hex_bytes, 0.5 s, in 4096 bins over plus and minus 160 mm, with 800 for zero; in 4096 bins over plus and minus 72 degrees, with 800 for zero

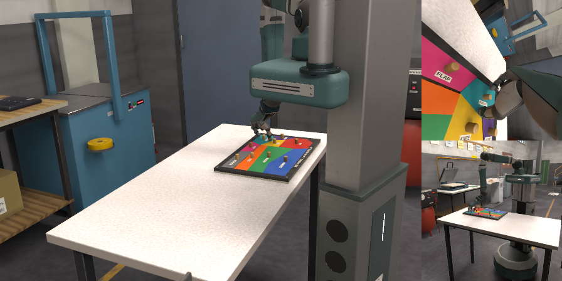R 189 535 1619, 30 91 27, -62 -3 78, 30, tips 15 15 124, 16 78 125, 6 44 73. Base. Camera 1369, -2 32 95, 100 5 0

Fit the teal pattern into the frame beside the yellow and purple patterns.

7977DE6A57FE7EB7E4AE4800800800800800800800800800800800800
